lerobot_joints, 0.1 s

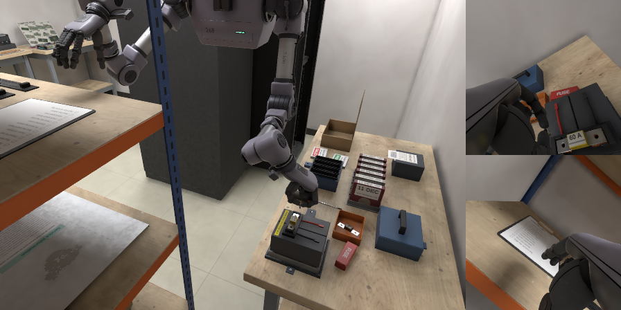R joints 38 23 123 -155 106 -170, 536 -224 543, 26 -2 -97, 96 5 26, 96, tips 15 -12 123, 26 105 124, 5 106 125, -16 106 122, -40 102 103. L joints 10 3 81 -33 -98 100, 429 403 155, 0 0 -100, 24 -97 0, 0, tips 15 -35 109, 21 -52 110, 5 -44 63, -12 -42 56, -28 -39 51. Torso joints 749. Base. Camera 1144 476 755, -79 -33 -52, -39 92 0
{"right_j1.pos": 38.3, "right_j2.pos": 23.1, "right_j3.pos": 122.9, "right_j4.pos": -155.4, "right_j5.pos": 106.5, "right_j6.pos": -169.8, "right_grip.pos": 100, "right_thumb_x.pos": 15.0, "right_thumb_y.pos": -12.0, "right_thumb_z.pos": 123.1, "right_index_x.pos": 25.9, "right_index_y.pos": 105.4, "right_index_z.pos": 124.4, "right_middle_x.pos": 5.0, "right_middle_y.pos": 106.3, "right_middle_z.pos": 125.3, "right_ring_x.pos": -16.1, "right_ring_y.pos": 106.2, "right_ring_z.pos": 121.7, "right_little_x.pos": -39.7, "right_little_y.pos": 102.0, "right_little_z.pos": 103.2, "left_j1.pos": 10.1, "left_j2.pos": 3.4, "left_j3.pos": 80.7, "left_j4.pos": -33.0, "left_j5.pos": -98.5, "left_j6.pos": 100.4, "left_grip.pos": 0, "left_thumb_x.pos": 15.0, "left_thumb_y.pos": -35.0, "left_thumb_z.pos": 108.7, "left_index_x.pos": 21.3, "left_index_y.pos": -52.4, "left_index_z.pos": 109.7, "left_middle_x.pos": 5.0, "left_middle_y.pos": -44.3, "left_middle_z.pos": 63.1, "left_ring_x.pos": -11.7, "left_ring_y.pos": -41.7, "left_ring_z.pos": 56.3, "left_little_x.pos": -27.5, "left_little_y.pos": -39.2, "left_little_z.pos": 51.5, "t1.pos": 748.8, "forward.pos": 0.0, "left.pos": 0.0, "turn_left.pos": 0.0}

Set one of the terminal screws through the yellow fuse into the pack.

{"right_j1.pos": 38.3, "right_j2.pos": 23.1, "right_j3.pos": 122.8, "right_j4.pos": -155.2, "right_j5.pos": 106.5, "right_j6.pos": -169.8, "right_grip.pos": 100, "right_thumb_x.pos": 15.0, "right_thumb_y.pos": -12.0, "right_thumb_z.pos": 123.1, "right_index_x.pos": 25.9, "right_index_y.pos": 105.4, "right_index_z.pos": 124.4, "right_middle_x.pos": 5.0, "right_middle_y.pos": 106.3, "right_middle_z.pos": 125.3, "right_ring_x.pos": -16.1, "right_ring_y.pos": 106.2, "right_ring_z.pos": 121.8, "right_little_x.pos": -39.7, "right_little_y.pos": 102.0, "right_little_z.pos": 103.2, "left_j1.pos": 20.9, "left_j2.pos": 2.1, "left_j3.pos": 68.1, "left_j4.pos": -32.5, "left_j5.pos": -103.0, "left_j6.pos": 109.5, "left_grip.pos": 0, "left_thumb_x.pos": 16.5, "left_thumb_y.pos": -42.8, "left_thumb_z.pos": 105.3, "left_index_x.pos": 21.3, "left_index_y.pos": -45.7, "left_index_z.pos": 105.3, "left_middle_x.pos": 5.0, "left_middle_y.pos": -44.8, "left_middle_z.pos": 62.5, "left_ring_x.pos": -11.6, "left_ring_y.pos": -42.6, "left_ring_z.pos": 55.4, "left_little_x.pos": -27.4, "left_little_y.pos": -39.7, "left_little_z.pos": 50.9, "t1.pos": 748.8, "forward.pos": -0.1, "left.pos": 0.0, "turn_left.pos": 0.0}
